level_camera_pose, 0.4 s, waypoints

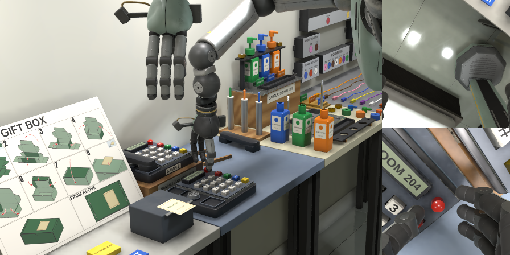R 19 671 1733, -4 99 11, -29 -11 95, 36, tips 0 -34 149, 23 19 147, 0 20 147, -23 20 147. L -41 272 1100, 0 100 0, 16 0 99, 126, tips 0 76 145, 23 -74 147, 0 -74 147, -23 -74 147. Base. Camera 743, -1 31 95, 100 3 0
R505668683496599511471489595036t500500500i500500500m500500500r500500500 L490568525500600500516500599126t500500500i500500500m500500500r500500500 B500500500

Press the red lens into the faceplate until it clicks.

R505672681497600508471491595016t500517496i500497500m500496500r500497500
